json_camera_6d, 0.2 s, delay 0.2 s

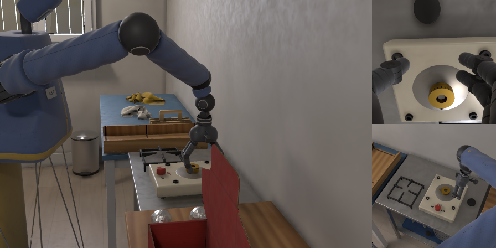R 64 169 1673, -3 95 30, -99 1 -14, 73, tips 0 -49 176, 15 47 178, -15 47 178. Camera 768, 3 -96 -29
{"arm": {"position": [0.064, 0.169, 1.673], "rotation": [0.136, 0.305, -0.943, -0.990, 0.010, -0.139], "gripper": 0.073, "thumb": [0.000, -0.049, 0.176], "index": [0.015, 0.047, 0.178], "middle": [-0.015, 0.047, 0.178]}}

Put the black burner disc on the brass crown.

{"arm": {"position": [0.088, 0.229, 1.621], "rotation": [0.137, 0.297, -0.945, -0.990, 0.013, -0.139], "gripper": 0.074, "thumb": [0.000, -0.049, 0.176], "index": [0.015, 0.047, 0.178], "middle": [-0.015, 0.048, 0.178]}}
